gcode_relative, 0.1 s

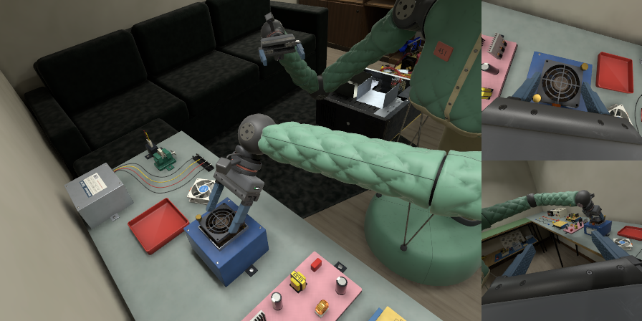R 601 -232 271, 26 96 -7, 97 -26 2, 110. L 959 165 128, 62 23 -75, 34 -94 0, 79. Camera 991 620 670, -16 -74 -65, -93 34 -15

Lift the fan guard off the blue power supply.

T2 G91 G1 X0.2 Y-0.1 Z1.4 A0.0 B0.0 C0.0 S68.6
